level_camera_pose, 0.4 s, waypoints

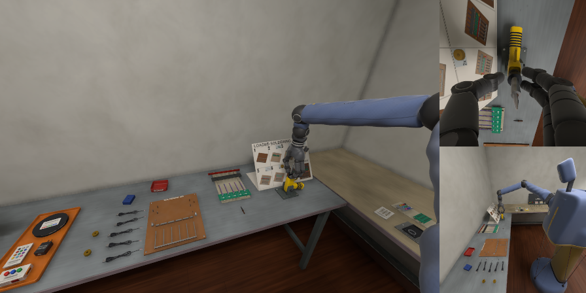R 416 570 770, 0 100 -1, 29 -1 -96, 32, tips 0 -28 177, 15 27 178, -15 26 178. Base. Head -16 27. Camera 1523, 0 46 89, 100 0 0
R604643443500600499529499404032t500500500i500500500m500500500 B500500500 E500500

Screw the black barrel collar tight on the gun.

R604643442501600500590499457032t500499500 B501500500
